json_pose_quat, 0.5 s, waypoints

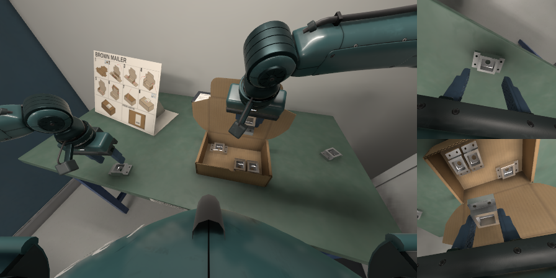R 416 -110 204, 45 -14 -88, 30 95 0, 39. L 375 316 79, 18 0 -98, 2 100 1, 58. Base. Head 0 46. Camera 110 0 446, 70 0 -72, 0 -100 0
{"right": {"position": [0.416, -0.110, 0.204], "rotation": [0.242, 0.147, 0.959, -0.036], "gripper": 0.039}, "left": {"position": [0.375, 0.316, 0.079], "rotation": [0.090, 0.011, 0.996, 0.002], "gripper": 0.058}, "base": [0.000, 0.000, 0.000], "head": [0.001, 0.798]}

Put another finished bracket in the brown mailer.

{"right": {"position": [0.405, -0.061, 0.090], "rotation": [0.238, 0.103, 0.965, -0.023], "gripper": 0.030}}
